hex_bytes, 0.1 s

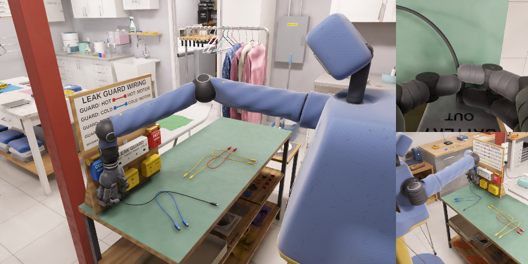R -385 771 1007, -4 100 3, -59 0 -80, 0, tips 0 -13 160, 15 4 160, -15 12 161. Base. Camera 843, -1 40 91, 100 2 0

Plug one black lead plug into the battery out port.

7F47FC801800800800FFF800800800800800800800800800800800800
